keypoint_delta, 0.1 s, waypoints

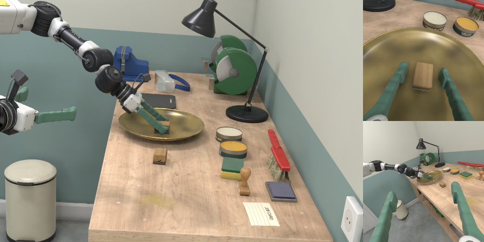R -283 471 1341, 37 13 92, 91 16 -39, 124. L -10 741 1974, 79 61 0, 0 0 -100, 75. Camera 771, 3 34 94, 100 -8 0

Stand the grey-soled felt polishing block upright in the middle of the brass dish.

R500500500 L490485500500500500500500500
